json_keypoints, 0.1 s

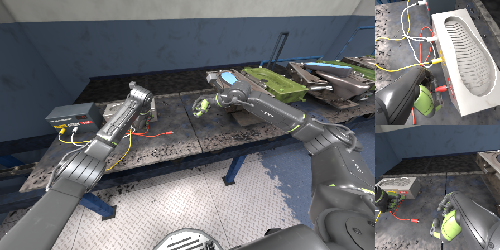R 554 -181 122, 5 67 -74, 98 -18 -9, 9, tips 17 30 106, 18 65 108, 6 43 74, -10 40 66, -21 40 59. L 663 31 33, 46 -43 -78, 8 -85 52, 2, tips 18 -34 106, 19 -57 108, 6 -45 63, -10 -42 56, -22 -41 51. Base. Camera 114 -35 473, 71 -19 -68, -27 -96 -1
{"right": {"points": [548.4, -260.7, 211.5, 540.1, -178.2, 123.5, 568.8, -183.4, 120.9], "thumb": [17.0, 29.6, 106.1], "index": [17.6, 64.6, 107.7], "middle": [6.3, 43.0, 73.6], "ring": [-10.0, 40.0, 65.8], "little": [-21.3, 39.5, 59.3]}, "left": {"points": [607.9, 82.3, 125.9, 664.0, 21.5, 38.3, 662.4, 40.0, 27.1], "thumb": [17.8, -34.2, 106.4], "index": [19.1, -57.1, 107.7], "middle": [6.2, -44.7, 62.7], "ring": [-10.4, -42.4, 55.8], "little": [-21.8, -41.4, 50.7]}, "base": [0.0, 0.0, 0.000]}

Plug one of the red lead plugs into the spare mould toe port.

{"right": {"points": [548.4, -260.7, 211.6, 540.1, -178.3, 123.5, 568.8, -183.4, 120.9], "thumb": [17.3, 29.1, 106.4], "index": [17.6, 64.6, 107.8], "middle": [6.2, 43.2, 73.6], "ring": [-10.0, 40.1, 65.7], "little": [-21.0, 39.5, 59.3]}, "left": {"points": [611.4, 81.8, 125.9, 667.5, 21.6, 38.0, 666.0, 38.7, 27.6], "thumb": [18.8, -45.1, 100.5], "index": [19.8, -47.2, 101.8], "middle": [6.3, -44.7, 62.7], "ring": [-10.7, -42.7, 55.5], "little": [-21.4, -41.4, 50.6]}, "base": [-0.1, 0.1, 0.000]}
